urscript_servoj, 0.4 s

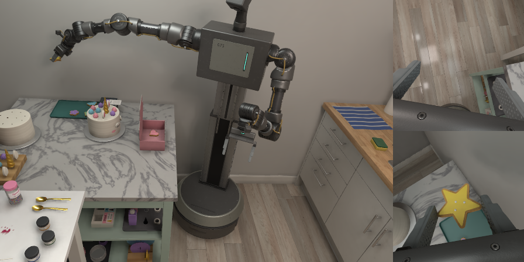R joints -44 98 -11 31 -31 15 152, 199 -1049 1179, 3 -65 -76, -100 -4 0, 65. L joints 17 6 -22 124 -1 -107 24, 521 169 1098, 53 0 -85, 1 -100 0, 110. Torso joints 940. Base. Camera 1569 238 1953, -78 -20 -59, -32 94 10
servoj([-0.7727, 1.7116, -0.1906, 0.5477, -0.5376, 0.2644, 2.6492]) # right
rq_move(103) # right
servoj([0.2913, 0.1068, -0.3851, 2.1609, -0.0191, -1.8730, 0.4253]) # left
rq_move(0) # left
set_torso([0.940])
set_base([0.000, 0.000, 0.0000])

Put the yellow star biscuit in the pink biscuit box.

servoj([-0.7430, 1.6890, -0.2144, 0.6122, -0.5246, 0.2296, 2.5809]) # right
rq_move(108) # right
servoj([0.2931, 0.1065, -0.3863, 2.1625, -0.0201, -1.8762, 0.4270]) # left
set_base([0.000, 0.000, -0.0003])
